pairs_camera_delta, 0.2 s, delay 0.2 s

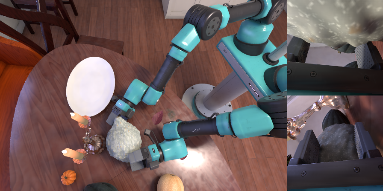R -131 128 687, -54 83 -13, 37 37 85, 62. L -43 266 599, -95 24 -20, 2 68 74, 79. Camera 744, 5 -40 -91

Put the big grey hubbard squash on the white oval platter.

R: position x=+11 y=+9 z=-13 rotation rx=-0.1 ry=-0.6 rz=-0.9 grip=-3 | L: position x=-4 y=-16 z=+1 rotation rx=-0.2 ry=+0.9 rz=+1.0 grip=-2
